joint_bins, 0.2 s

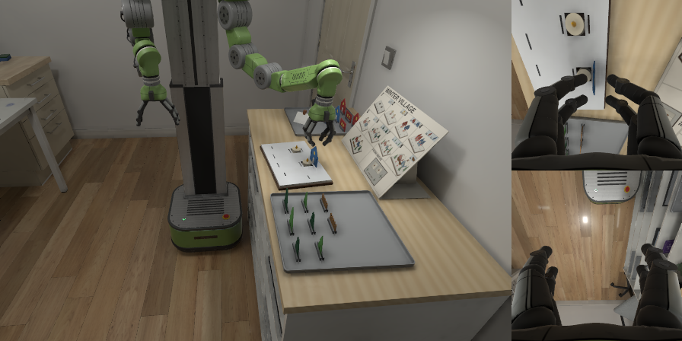R joints -14 -51 93 76 106 163 30, 368 -125 1006, 0 0 -100, 0 100 0, 126, tips 18 -74 147, 18 74 147, -18 74 147, -18 -74 147. L joints 34 21 41 49 122 146 2, 519 488 978, 0 -1 -100, -7 100 -1, 28, tips 19 22 147, 18 -22 147, -18 -22 146, -18 23 147. Torso joints 767. Base. Camera 1489 129 1524, -82 10 -57, 11 99 3

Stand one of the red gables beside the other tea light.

128 128 128 128 128 128 128 255 128 128 128 128 128 128 128 128 128 128 128 128 142 110 154 127 116 143 100 57 128 128 128 128 128 128 128 128 128 128 128 128 128 128 128 128
